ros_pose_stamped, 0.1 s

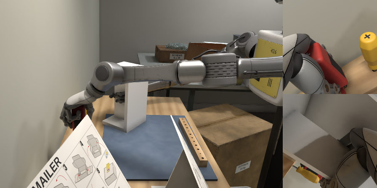R 770 -117 139, 76 65 -3, -65 76 -2, 20, tips 15 25 131, 23 66 131, 6 55 130, -11 63 130. L 907 160 150, -1 -10 -99, -100 9 1, 35, tips 14 -25 134, 26 -76 135, 6 -76 135, -11 -44 66. Base. Camera 805 1023 590, -13 -93 -35, -99 12 6
right_pose: {position: {x: 0.7701, y: -0.1169, z: 0.1391}, orientation: {x: -0.253, y: 0.672, z: 0.235, w: 0.655}}
right_gripper: {position: 0.0195}
right_thumb: {thumb_x: 0.0146, thumb_y: 0.0246, thumb_z: 0.1310}
right_index: {index_x: 0.0233, index_y: 0.0661, index_z: 0.1309}
right_middle: {middle_x: 0.0059, middle_y: 0.0545, middle_z: 0.1304}
right_ring: {ring_x: -0.0111, ring_y: 0.0634, ring_z: 0.1299}
left_pose: {position: {x: 0.9073, y: 0.1599, z: 0.1498}, orientation: {x: 0.675, y: -0.736, z: 0.033, w: 0.040}}
left_gripper: {position: 0.0353}
left_thumb: {thumb_x: 0.0144, thumb_y: -0.0248, thumb_z: 0.1337}
left_index: {index_x: 0.0261, index_y: -0.0762, index_z: 0.1352}
left_middle: {middle_x: 0.0059, middle_y: -0.0764, middle_z: 0.1349}
left_ring: {ring_x: -0.0109, ring_y: -0.0436, ring_z: 0.0660}
base: {forward: 0.0000, left: 0.0000, turn_left: 0.000}

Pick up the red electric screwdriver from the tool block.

right_pose: {position: {x: 0.7697, y: -0.1172, z: 0.1350}, orientation: {x: -0.252, y: 0.672, z: 0.236, w: 0.655}}
right_gripper: {position: 0.0047}
right_thumb: {thumb_x: 0.0086, thumb_y: 0.0656, thumb_z: 0.1160}
right_index: {index_x: 0.0224, index_y: 0.0522, index_z: 0.1270}
right_middle: {middle_x: 0.0056, middle_y: 0.0474, middle_z: 0.1274}
right_ring: {ring_x: -0.0111, ring_y: 0.0607, ring_z: 0.1290}
left_pose: {position: {x: 0.9076, y: 0.1596, z: 0.1488}, orientation: {x: 0.675, y: -0.736, z: 0.033, w: 0.041}}
left_gripper: {position: 0.0207}
left_thumb: {thumb_x: 0.0194, thumb_y: -0.0706, thumb_z: 0.1135}
left_index: {index_x: 0.0231, index_y: -0.0504, index_z: 0.1270}
left_middle: {middle_x: 0.0054, middle_y: -0.0516, middle_z: 0.1247}
left_ring: {ring_x: -0.0109, ring_y: -0.0446, ring_z: 0.0630}
base: {forward: -0.0001, left: 0.0000, turn_left: 0.000}
